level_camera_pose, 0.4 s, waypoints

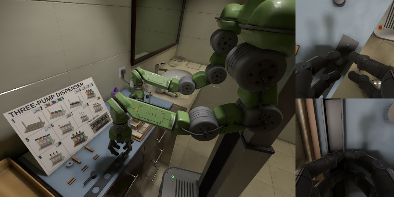R -29 621 883, 0 100 0, -87 0 49, 0, tips 18 -7 146, 18 6 146, -18 6 146, -18 -7 146. L -77 566 454, 0 100 1, 100 0 -3, 12, tips 18 14 146, 18 -14 147, -18 -14 146, -18 14 147. Base. Camera 650, 4 52 85, 100 -8 0
R493655471500600500413500549000t500500500i500500500m500500500r500500500 L481641363500600501600500497012t500500500i500500500m500500500r500500500 B500500500

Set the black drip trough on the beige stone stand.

R494642464500600500413500549000t500521488i500470480m500471481r500530481 L481641364500600501600500497012i500499501
